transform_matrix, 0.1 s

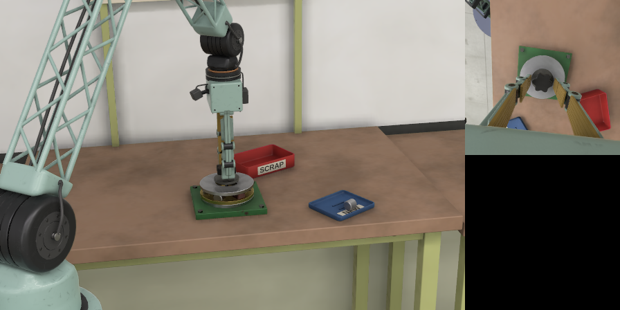R 763 17 110, 0 0 -100, 79 62 0, 65. Base. Camera -859 -988 871, 80 48 -36, 51 -86 -3
matrix: -0.617 0.787 0.003 0.763 0.787 0.617 0.003 0.017 0.001 0.004 -1.000 0.110; gripper: 0.065
base: 0.000 0.000 0.000

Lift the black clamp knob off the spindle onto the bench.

matrix: -0.286 0.958 0.004 0.763 0.958 0.286 0.002 0.017 0.001 0.004 -1.000 0.111
